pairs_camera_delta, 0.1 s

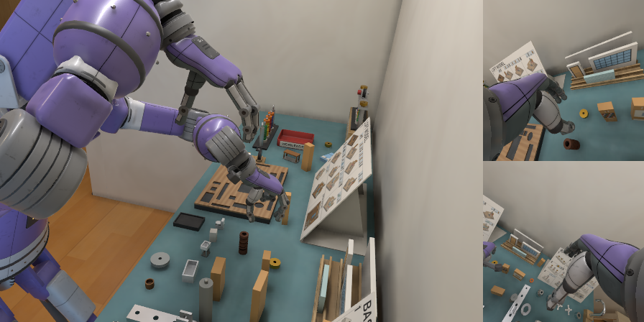R -41 -59 629, -6 88 47, 96 17 -21, 96, tips 15 -12 123, 21 106 124, 4 106 125, -13 107 122. L 59 138 991, -5 88 47, -97 6 -23, 51, tips 15 -14 124, 23 -79 125, 6 -80 125, -10 -40 66. Base. Camera 1552, 6 -88 -47

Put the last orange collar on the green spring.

R: position x=+0 y=+1 z=+0 rotation rx=+0.1 ry=+0.0 rz=+0.0 | L: position x=-5 y=+30 z=-57 rotation rx=+0.7 ry=-3.7 rz=-1.9 grip=-1 thumb thumb_x=+0 thumb_y=+0 thumb_z=+0 index index_x=+0 index_y=+0 index_z=+0 middle middle_x=+0 middle_y=+0 middle_z=+0 ring ring_x=+0 ring_y=+0 ring_z=+0 | base forward=+0 left=+0 turn_left=+0.0
